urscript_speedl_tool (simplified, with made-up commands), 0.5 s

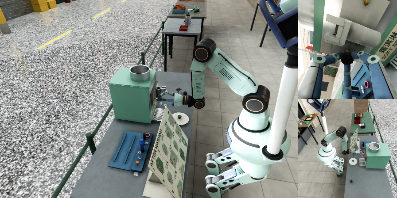R 45 765 1028, -98 4 19, 0 98 -20, 26, tips 0 -21 146, 18 10 146, -18 10 146. Base. Camera 1714, -2 59 80, 100 4 0

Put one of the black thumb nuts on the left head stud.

speedl(in_tool([0.002, -0.001, 0.023, 0.00, 0.00, 0.00]), a=5)
rq_move(235)
set_thumb([0.000, 0.000, 0.000])
set_index([0.000, 0.000, 0.000])
set_middle([0.000, 0.000, 0.000])
set_base([0.000, 0.000, 0.000])
